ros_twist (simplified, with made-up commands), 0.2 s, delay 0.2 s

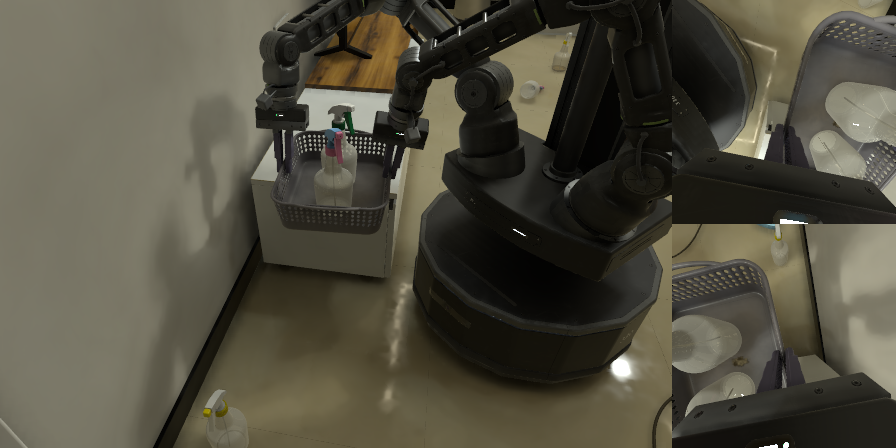R 515 -362 472, 13 13 -98, 75 -66 1, 9. L 329 -203 473, -1 -22 -98, 74 -65 14, 6. Camera 927 495 1072, -42 -65 -64, -83 55 -2

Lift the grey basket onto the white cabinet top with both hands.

right_twist: {linear: {x: -0.153, y: -0.186, z: -0.008}, angular: {x: -0.02, y: 0.02, z: -0.09}}
right_gripper: {position: 0.000}
left_twist: {linear: {x: -0.145, y: -0.177, z: -0.008}, angular: {x: -0.03, y: -0.01, z: -0.06}}
left_gripper: {position: 0.000}
